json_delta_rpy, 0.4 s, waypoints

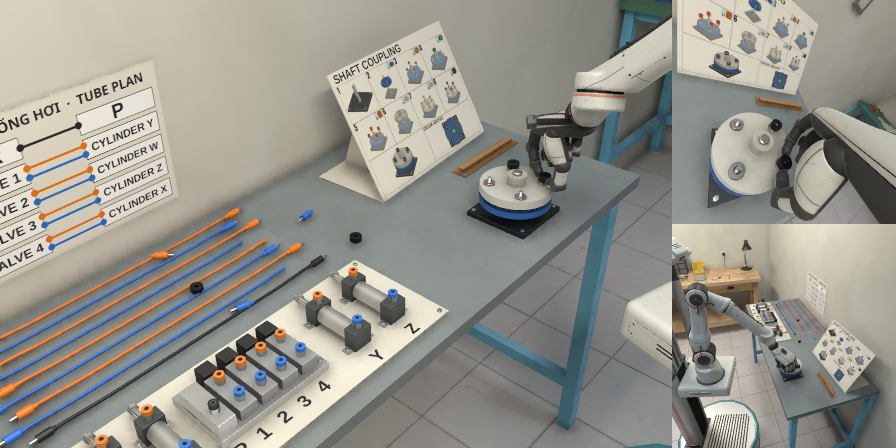R 535 31 76, 0 0 -100, 92 -40 0, 16, tips 21 40 155, 29 90 156, 9 63 99, -14 59 88, -31 57 79. Base. Camera -410 1036 880, 73 -39 -56, -50 -87 -4

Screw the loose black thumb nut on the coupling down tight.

{"arm": {"position": {"x": 0.0, "y": -0.2, "z": 0.0}, "grip": 0.02, "thumb": {"thumb_x": -10.7, "thumb_y": 10.5, "thumb_z": -1.5}, "index": {"index_x": 9.8, "index_y": -10.3, "index_z": -1.5}, "middle": {"middle_x": -0.1, "middle_y": 0.0, "middle_z": -0.8}, "ring": {"ring_x": -0.1, "ring_y": 0.1, "ring_z": -0.5}, "little": {"little_x": 0.4, "little_y": 0.0, "little_z": 0.0}}, "base": {"forward": 0.1, "left": 0.1, "turn_left": 0.0}}
